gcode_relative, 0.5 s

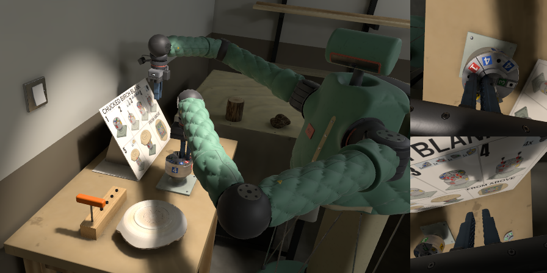R 707 -358 241, 0 0 -100, -43 -90 0, 14. L 627 -53 125, 0 0 -100, 92 -39 0, 8. Camera 823 977 739, -22 -87 -45, -98 20 10

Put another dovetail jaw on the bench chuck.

T1 G91 G1 X-0.3 Y0.2 Z0.3
T2 G91 G1 X-0.3 Y0.1 Z-1.8 A0.0 B0.0 C0.0 S23.0
